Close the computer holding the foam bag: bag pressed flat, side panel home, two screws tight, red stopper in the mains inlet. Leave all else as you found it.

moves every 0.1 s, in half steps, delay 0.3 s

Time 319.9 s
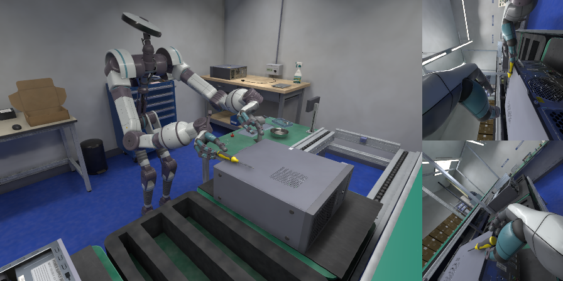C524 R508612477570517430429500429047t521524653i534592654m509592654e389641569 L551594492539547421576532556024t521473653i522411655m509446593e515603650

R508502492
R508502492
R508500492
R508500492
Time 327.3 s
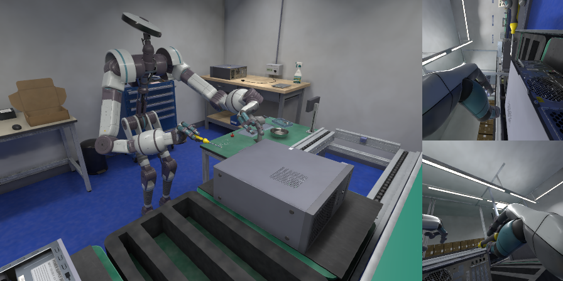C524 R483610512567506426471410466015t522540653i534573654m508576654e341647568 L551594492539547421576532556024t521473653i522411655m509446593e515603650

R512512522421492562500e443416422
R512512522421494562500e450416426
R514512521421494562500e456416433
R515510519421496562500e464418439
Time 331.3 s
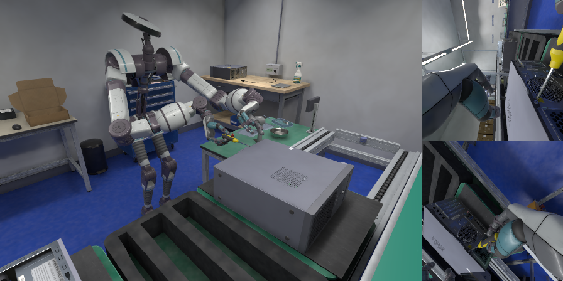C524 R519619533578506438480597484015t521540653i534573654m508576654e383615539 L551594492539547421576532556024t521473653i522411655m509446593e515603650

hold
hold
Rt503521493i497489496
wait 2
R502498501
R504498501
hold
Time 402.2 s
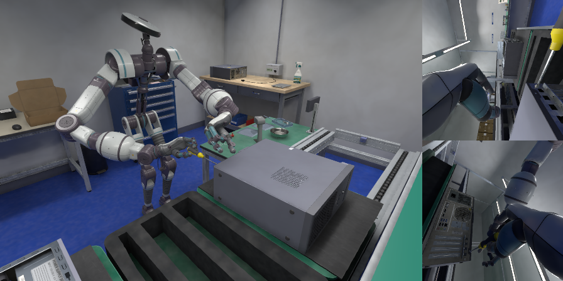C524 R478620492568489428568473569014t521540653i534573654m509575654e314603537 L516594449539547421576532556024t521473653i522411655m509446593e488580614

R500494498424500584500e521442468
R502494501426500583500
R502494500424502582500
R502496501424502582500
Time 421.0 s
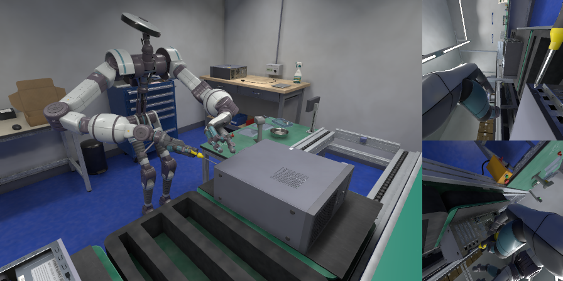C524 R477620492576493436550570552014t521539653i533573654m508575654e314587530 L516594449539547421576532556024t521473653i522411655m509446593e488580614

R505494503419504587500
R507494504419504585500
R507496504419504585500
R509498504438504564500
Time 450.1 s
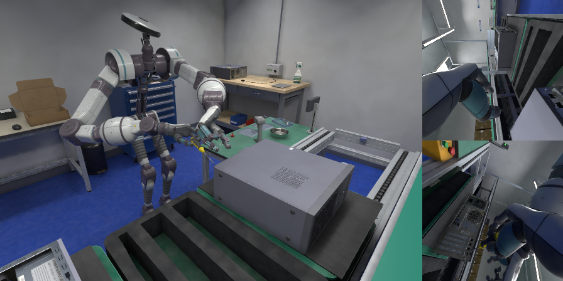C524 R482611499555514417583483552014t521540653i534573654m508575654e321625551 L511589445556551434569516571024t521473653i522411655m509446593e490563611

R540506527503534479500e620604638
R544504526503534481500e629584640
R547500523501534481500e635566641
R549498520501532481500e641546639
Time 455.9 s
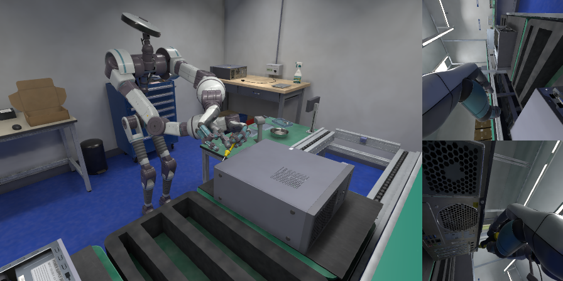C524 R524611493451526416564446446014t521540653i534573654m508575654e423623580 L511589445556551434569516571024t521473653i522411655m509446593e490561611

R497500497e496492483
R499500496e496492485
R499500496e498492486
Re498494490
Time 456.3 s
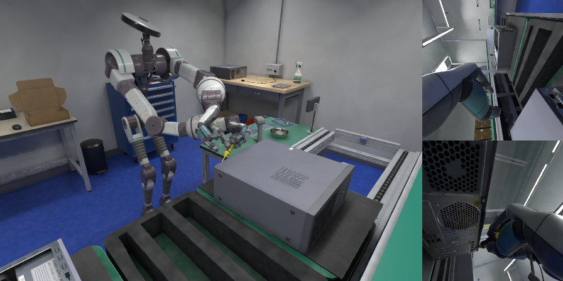C524 R524611492451525416564446446014t521540653i534573654m508575654e421621576 L511589445556551434569516571024t521473653i522411655m509446593e490561611

hold
hold
hold
R500498502
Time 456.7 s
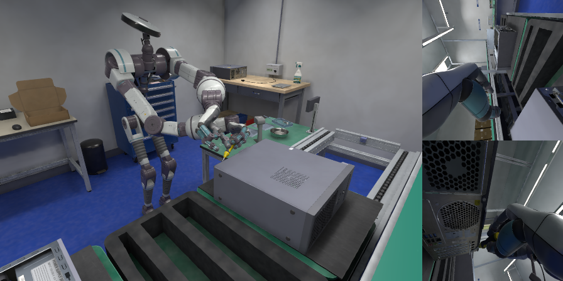C524 R524611491452525416564446446014t521540653i534573654m508575654e421620574 L511589445556550434569516571024t521473653i522411655m509446593e490561611

R501496506
R502496510
R502496510
R501496506
hold
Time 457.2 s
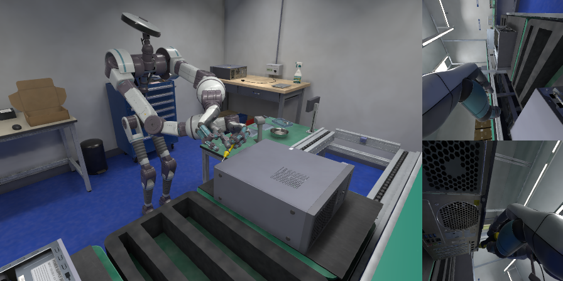C524 R524611492452526416564446446014t521540653i534573654m508575654e421620575 L511589445556551434569516571024t521473653i522411655m509446593e490561611

hold
hold
hold
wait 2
R499498504
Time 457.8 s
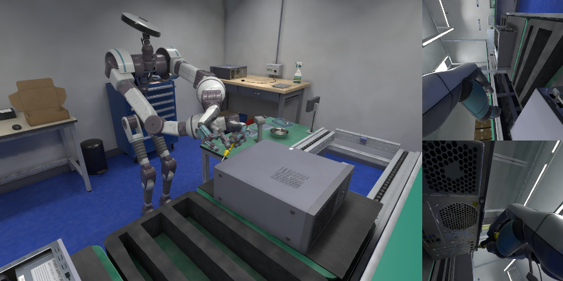C524 R524611493451526416564446446014t521540653i534573654m508575654e421620575 L511589445556551434569516571024t521473653i522411655m509446593e490561611

R496496509
R492494517
R489494519
R486498518498498500500
R485504514497492503500
R481508513495488503500
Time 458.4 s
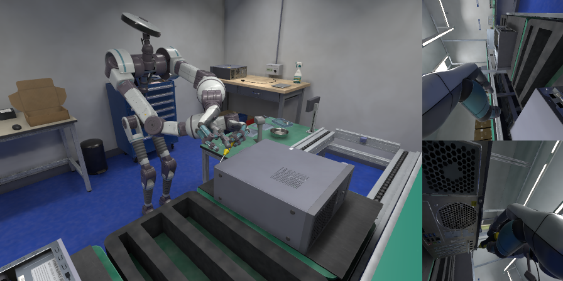C524 R523610496452526416564446446014t521540653i534573654m508575654e419622576 L511589445556551434569516571024t521473653i522411655m509446593e490561611

R475506517494486501500
R468510521494482501500
R466508521493480504500
R460512521491478504500
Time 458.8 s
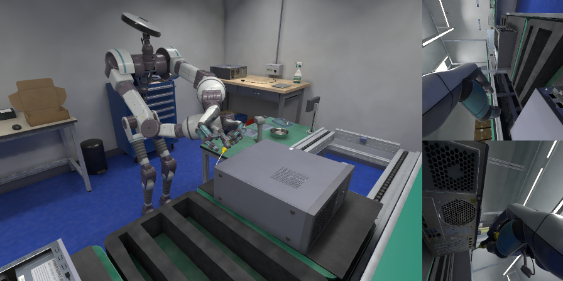C524 R520610499457523413569445452014t521540653i534573654m508575654e411628574 L511589445556551434569516571024t521473653i522411655m509446593e490561611

R456512520488474503500e403530467
R451516519489470505500e389524461
R446514516490468511500
R443514513490464523500
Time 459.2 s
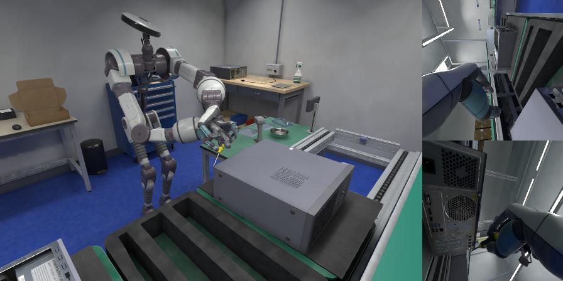C524 R513612503471518406576445466014t521540653i534573654m508575654e392636569 L511589445556550434569516571024t521473653i522411655m509446593e490561611

R440516509489458536500
R439516505486456541500e350456423
R438514500484456541500e355432420
R440514491482458542500e363416424 L502504501500502500500
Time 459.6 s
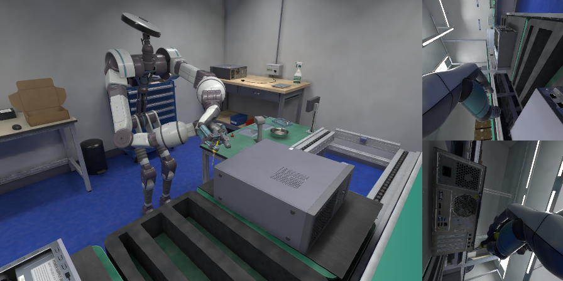C524 R503615507494508401588453491014t521540653i534573654m508575654e365636559 L511589445556550434569516571024t521473653i522411655m509446593e490561611

R443512486482460542500e374404429 L505504503499504502500
R447512481479460540500e390396435 L508508506497504505500e512504507
R453510477479462538500e405394444 L508508506495506505500e515504511
R458506472478466535500e422394452 L510506508493506504500e513512511
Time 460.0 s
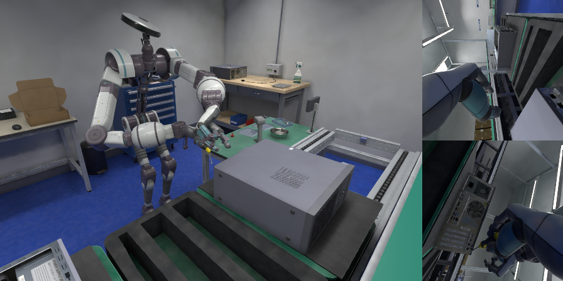C524 R491617507524499403596483524014t521540653i534573654m508575654e337620543 L511589445555550434569516570024t521473653i522411655m509446593e490562611

R461504471478468535500e438396458 L510508508493508506500e511522512
R467504469477470533500e451402463 L510508508493508506500e509524510
R472502470479474530500 L510512508495508505500e506526509
R476500469478478528500 L510510508495508505500e502526508
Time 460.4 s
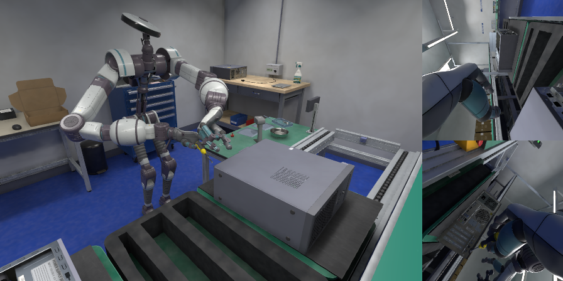C524 R483619504549493413587513548014t521540653i534573654m508575654e320599534 L513591447551550430571521567024t521473653i522411655m509446593e493564613

R480498470480480526500 L510508508493508506500e502526508
R485498473481482523500 L510508508493508506500e500524506
R488498476485484520500 L508508506495506503500e499520504
R489496480486488516500 L507506504495504503500e499514504
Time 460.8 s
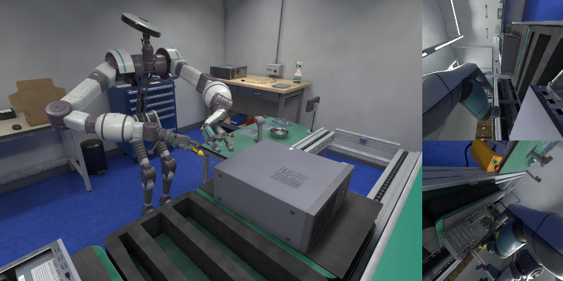C524 R478620499566492425571539558014t521540653i534573654m508575654e314582528 L515592448544549425574527562024t521473653i522411655m509446593e494570615

R492498486487490514500 L505506505497504503500
R496500491
hold
hold
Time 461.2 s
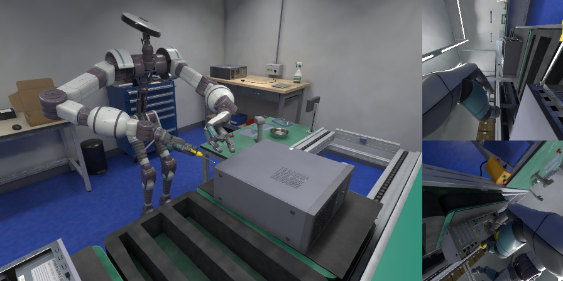C524 R476620495574493433559555560014t521540653i534573654m508575654e314569525 L516594449540547421576531557024t521473653i522411655m509446593e494573616

hold
hold
hold
hold
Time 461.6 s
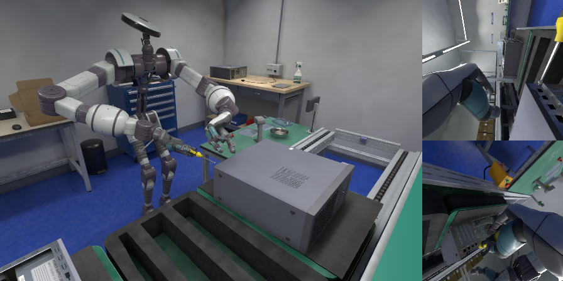C524 R475620494575493435557557559014t521540653i534573654m508575654e315567524 L516594449539547421576532557024t521473653i522411655m509446593e494573616

R500498500492500508500
R502498500482500519500e525438483
R503496497477500524500
R502500500474500527500e541426483
R501498498473500530500e542428485
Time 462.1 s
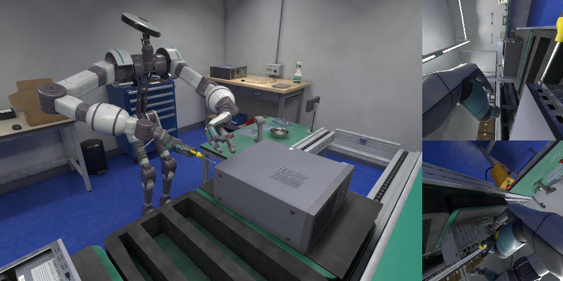C524 R476619494576494435553564556014t521540653i534573654m508575654e317561523 L516594449539547421576532557024t521473653i522411655m509446593e494573616

R501498498468502535500e550430487
R505496497455502549500e565432487
R508494498443502560500e584432489
R506498500439502567500e595448490
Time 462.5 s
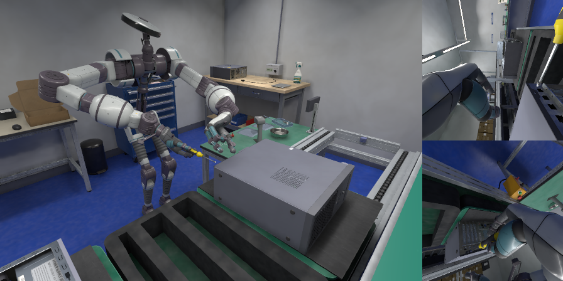C524 R476620494577497436537584540014t521540653i534573654m508575654e325547520 L516594449539547421576532557024t521473653i522411655m509446593e494573616

R508498498436504566500e595474492
R508500498440504563500t502519494e598490495
R508498500445504558500e588504498
R506498500451504550500e587504502
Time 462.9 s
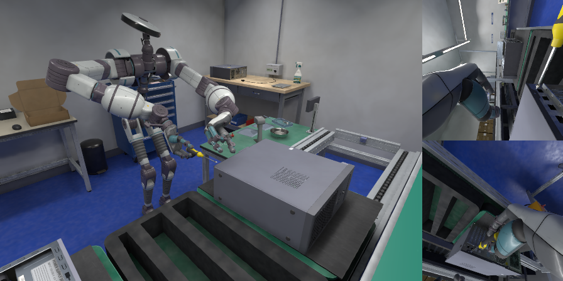C524 R476619493577504437494600498014t521540653i534573654m508575654e342537518 L516594449539547421576532557024t521473653i522411655m509446593e494573616

R504500501459504542500e571512502
R506498500468504529500e550522502
R504502501482502517500
R504500499497502503500
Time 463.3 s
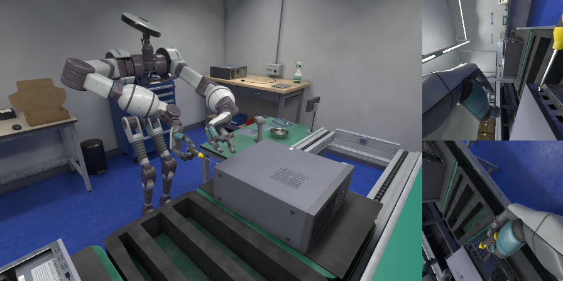C524 R477619492575509434458584464014t521540653i534573654m508575654e358537518 L516594449539547421576532556024t521473653i522411655m509446593e494573616

R503500497506502492500
R501502498513502486500
R501500498512500484500
hold
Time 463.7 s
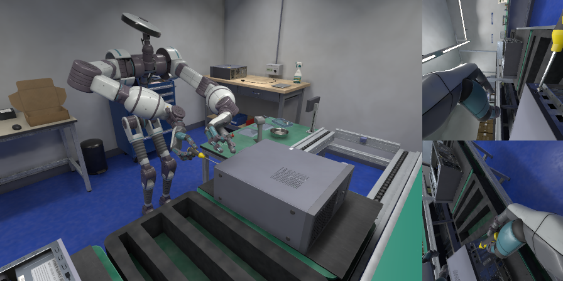C524 R478619492574510433454579461014t521540653i534573654m508575654e360540518 L516594449539547421576532557024t521473653i522411655m509446593e494573616

R500500500503500497500
hold
hold
hold
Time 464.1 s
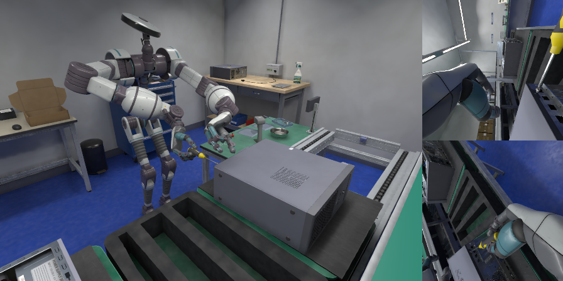C524 R478619492574509433459585466014t521540653i534573654m508575654e357541517 L516594449539547421576532557024t521473653i522411655m509446593e494573616

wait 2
R500498498500498500500
R499496496500498502500
R497494495500498502500
R497494495502498501500 L500500500
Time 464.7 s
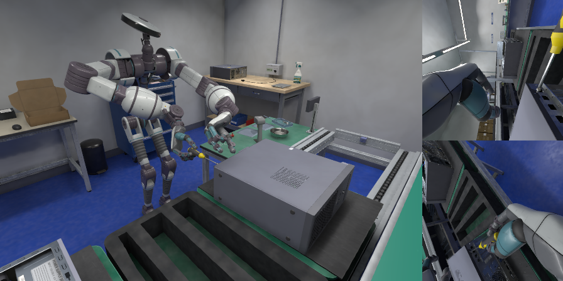C524 R478619492574509434459585466014t521540653i534573654m508575654e357541517 L516594449539547421576532557024t521473653i522411655m509446593e494573616

R497496497
R500498498
R500500498
hold
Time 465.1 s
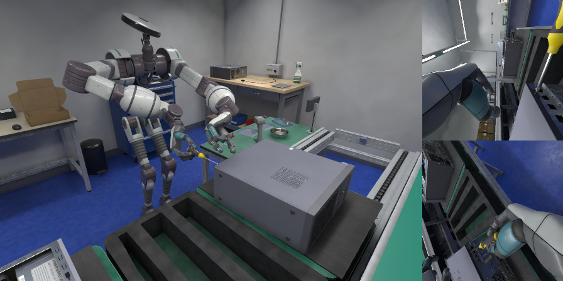C524 R478618491575511435459585466014t521540653i534573654m508575654e355540517 L516594449539547421576532557024t521473653i522411655m509446593e494573616

hold
hold
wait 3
R502500500
hold
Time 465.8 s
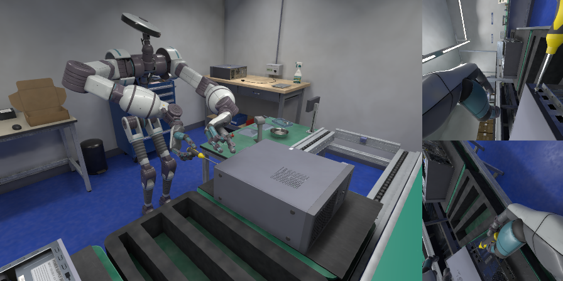C524 R478618490575511435459585466014t521540653i534573654m508575654e355540517 L516594449539547421576532557024t521473653i522411655m509446593e494573616

R501498498
R501498498
R503500497
hold
hold
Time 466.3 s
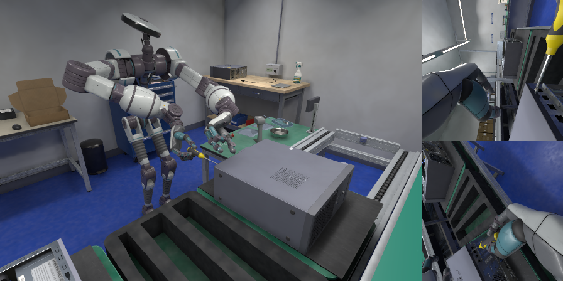C524 R478618490575511435459585466014t521540653i534573654m508575654e355540517 L516594449539547421576532557024t521473653i522411655m509446593e494573616

R500498498
hold
hold
hold
hold
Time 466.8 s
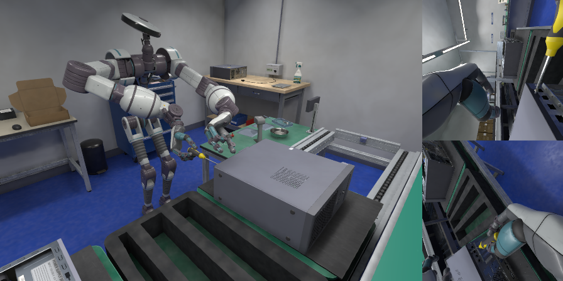C524 R478618490575511435459585466014t521540653i534573654m508575654e356540517 L516594449539547421576532557024t521473653i522411655m509446593e494573616

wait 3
R502500500
hold
R502500500
R502500500
hold
hold
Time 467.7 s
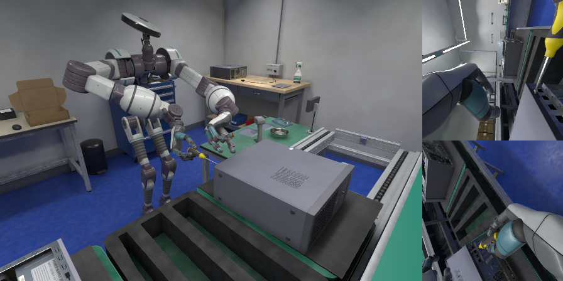C524 R479618490575511435459585466014t521540653i534573654m508575654e356540517 L516594449539547421576532557024t521473653i522411655m509446593e494573616

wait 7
R500498500
hold
hold
hold
hold
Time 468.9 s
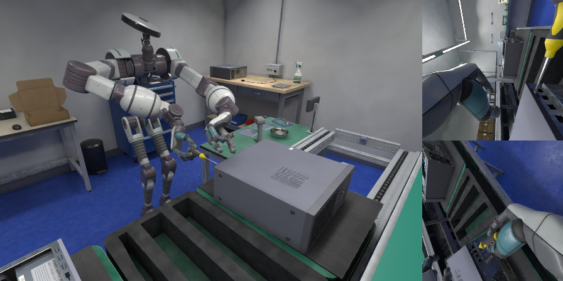C524 R479618489575511435459585466014t521540653i534573654m508575654e356540517 L516594449539547421576532557024t521473653i522411655m509446593e494573616

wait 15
R502498500
hold
hold
hold
hold
hold
hold
hold
hold
hold
hold
R502502500
R501502498
hold
hold
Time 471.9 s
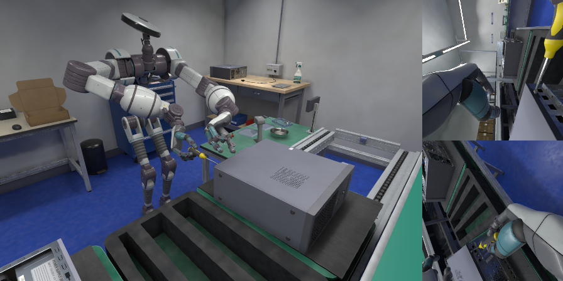C524 R479618489575511435459585467014t521540653i534573654m508575654e356540517 L516594449539547421576532557024t521473653i522411655m509446593e494573616

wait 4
Rt501520494m500492497
hold
hold
R503500497
R503500497502500500500
R503500497510500489500
R503500495519500479500
R500502494526498473500
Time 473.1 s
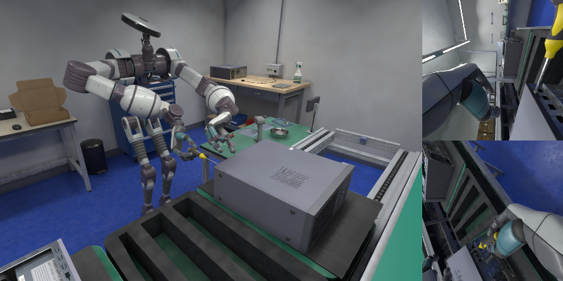C524 R479618489575511435459585467014t521540653i534573654m508575654e356540517 L516594449539547421576532557024t521473653i522411655m509446593e494573616

R500502494528498472500
R501502496528498472500
R501500496525498475500
R501500496514498484500
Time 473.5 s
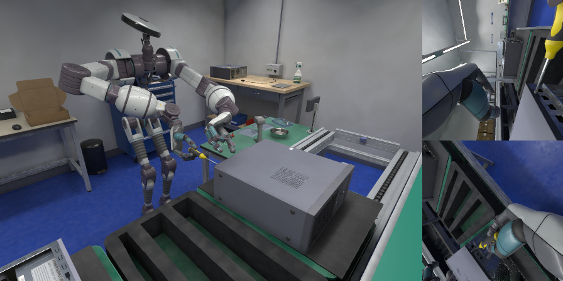C524 R479618489576508436474595482014t521540653i534573654m508575654e347543517 L516594449539547421576532557024t521473653i522411655m509446593e494573616

hold
R503500497501500498500
hold
hold
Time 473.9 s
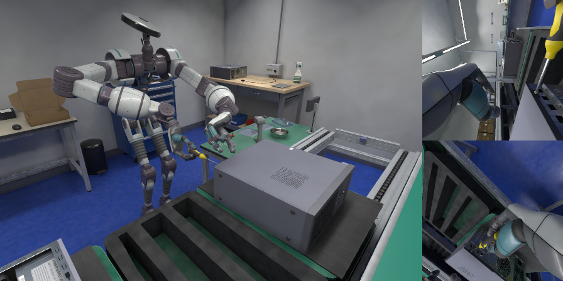C524 R479618489578507437486599493014t521540653i534573654m508575654e342545517 L516594449539547421576532557024t521473653i522411655m509446593e494573616

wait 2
R501500498510500489500
R501500498521500478500
R501502496526498473500
R501502496526498473500e460516504
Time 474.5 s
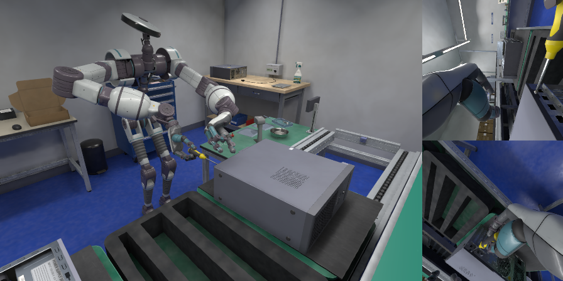C524 R479618489578506437487599494014t521540653i534573654m508575654e340546517 L516594449539547421576532557024t521473653i522411655m509446593e494573616

R501502496525498471500
R501502498527500470500
R501504498528498472500
R501502498526498473500
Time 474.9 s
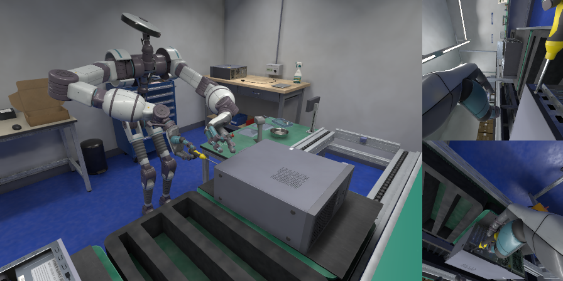C524 R479618489578503438506599513014t521540653i534573654m508575654e333550518 L516594449539547421576532557024t521473653i522411655m509446593e494573616

R501502498526498473500
R501502498524498473500
R501502498514498482500
hold
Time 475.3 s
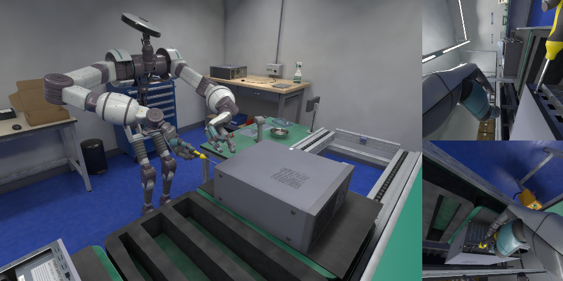C524 R479619489578500438525591532014t521540653i534573654m508575654e326556520 L516594449539547421576532557024t521473653i522411655m509446593e494573616

hold
R501498498500500500500
hold
hold
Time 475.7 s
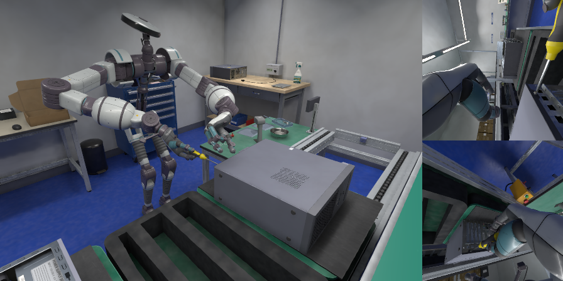C524 R479619489579497438534585540014t521540653i534573654m508575654e324559520 L516594449539547421576532557024t521473653i522411655m509446593e494573616

hold
R502500500
hold
R500500500
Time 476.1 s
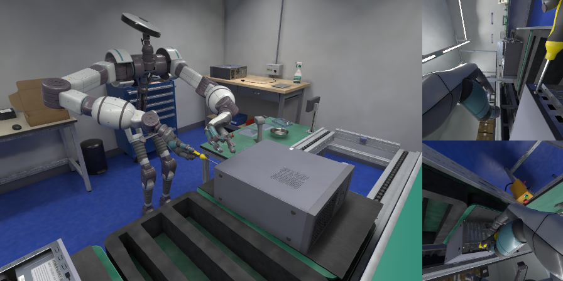C524 R479619489579498438534585540014t521540653i534573654m508575654e324558520 L516594449539547421576532557024t521473653i522411655m509446593e494573616

R498500500
R499502502
R497502503
R497500503500500498500
R497498503
R495500505
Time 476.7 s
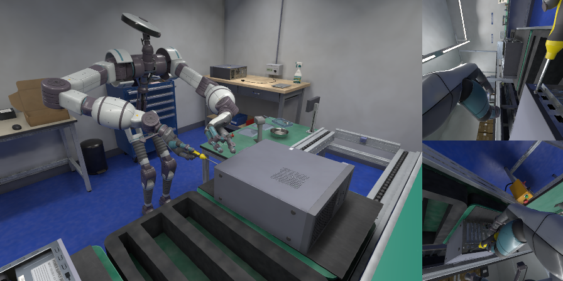C524 R479619489579498438534585540014t521540653i534573654m508575654e323559520 L516594449539547421576532557024t521473653i522411655m509446593e494573616

R495500505
hold
hold
hold
